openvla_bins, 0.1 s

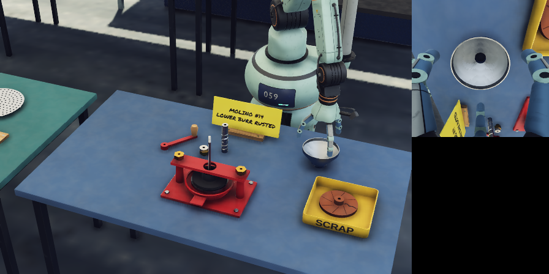R 391 6 2022, 0 82 57, -78 35 -51, 142, tips 0 -79 146, 69 39 147, -68 40 147. Base. Camera 2047, 0 -82 -57

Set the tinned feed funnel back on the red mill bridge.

128 134 132 128 128 128 255 128 128 128 128 128 128 128 128 128 128 128 128
